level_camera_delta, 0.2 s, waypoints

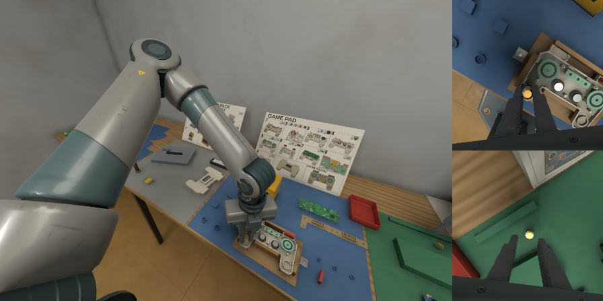R 688 477 235, 0 100 0, 32 0 -95, 35. L 62 493 242, 0 100 0, 99 0 16, 17. Base. Camera 545, 0 56 83, 100 0 0

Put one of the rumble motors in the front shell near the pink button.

R500500500 L500506501500500500498 B500500500
